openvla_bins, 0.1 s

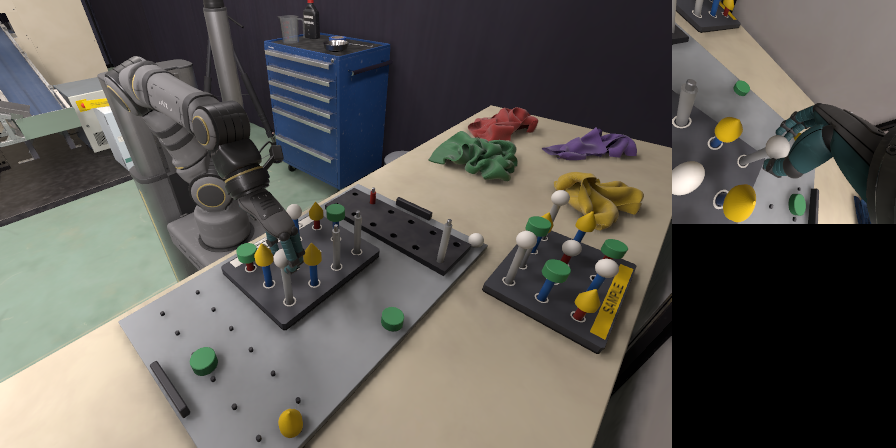R -83 53 548, 1 79 61, 64 47 -62, 35, tips 13 14 104, 20 62 105, 5 62 106. Base. Camera 514, -1 -79 -61

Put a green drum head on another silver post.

128 128 128 128 128 128 125 128 128 128 128 128 128 128 128 128 128 128 128
